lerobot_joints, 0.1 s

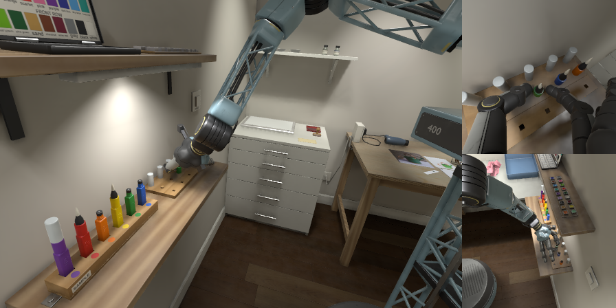R joints 38 67 31 101 50 -52 44, 805 -313 39, 45 -56 -69, -74 -67 6, 26, tips 0 -25 176, 30 125 157, 0 24 178, -30 125 157. Torso joints 694. Base. Camera 643 451 443, -3 -91 -41, -100 0 7
{"j1.pos": 38.1, "j2.pos": 67.1, "j3.pos": 30.7, "j4.pos": 101.2, "j5.pos": 49.9, "j6.pos": -52.1, "j7.pos": 43.8, "grip.pos": 17, "thumb_x.pos": 0.0, "thumb_y.pos": -25.4, "thumb_z.pos": 175.7, "index_x.pos": 30.3, "index_y.pos": 124.8, "index_z.pos": 156.7, "middle_x.pos": 0.0, "middle_y.pos": 23.5, "middle_z.pos": 178.0, "ring_x.pos": -30.3, "ring_y.pos": 124.5, "ring_z.pos": 156.8, "t1.pos": 694.1, "forward.pos": 0.0, "left.pos": 0.0, "turn_left.pos": 0.0}

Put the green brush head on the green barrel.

{"j1.pos": 38.1, "j2.pos": 67.1, "j3.pos": 30.8, "j4.pos": 101.3, "j5.pos": 49.9, "j6.pos": -52.2, "j7.pos": 43.9, "grip.pos": 10, "thumb_x.pos": 0.0, "thumb_y.pos": -20.4, "thumb_z.pos": 175.7, "index_x.pos": 30.3, "index_y.pos": 124.6, "index_z.pos": 156.5, "middle_x.pos": 0.0, "middle_y.pos": 18.6, "middle_z.pos": 178.0, "ring_x.pos": -30.3, "ring_y.pos": 125.0, "ring_z.pos": 156.5, "t1.pos": 694.1, "forward.pos": 0.0, "left.pos": 0.0, "turn_left.pos": 0.0}
